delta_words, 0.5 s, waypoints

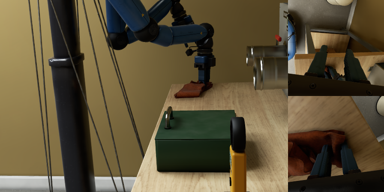R 234 439 1813, -5 100 -7, 59 9 81, 24. L 204 286 2014, 35 94 -5, 93 -35 -14, 36. Base. Camera 453, -2 25 97, 100 6 0

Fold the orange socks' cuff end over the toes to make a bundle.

R left 1 down 3 near 1 close 16 L right 1 B500500500
